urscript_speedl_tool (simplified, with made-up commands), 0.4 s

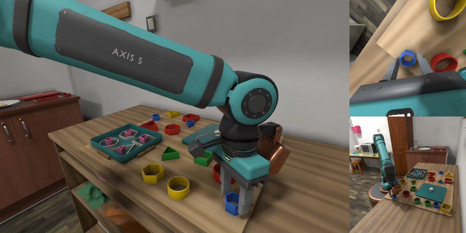R 115 298 289, 0 100 0, -34 0 94, 48. Base. Camera 340, -2 34 94, 100 5 0

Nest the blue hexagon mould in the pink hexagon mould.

speedl(in_tool([0.000, 0.002, 0.002, 0.00, 0.00, 0.00]), a=5)
rq_move(177)
set_base([0.000, 0.000, 0.000])
